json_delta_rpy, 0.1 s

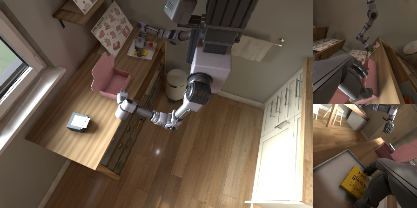R 526 -440 21, 17 0 -99, 3 100 0, 87, tips 15 -5 125, 25 98 126, 5 97 125, -11 40 67, -27 38 60. L 509 121 122, 33 -34 -88, -5 93 -38, 35, tips 15 -21 125, 23 -71 125, 5 -72 125, -13 -72 121, -33 -73 110. Base. Camera 144 721 1286, 10 -46 -88, -98 -18 -2

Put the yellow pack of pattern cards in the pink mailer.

{"right": {"position": {"x": -0.2, "y": 0.3, "z": -1.4}}}
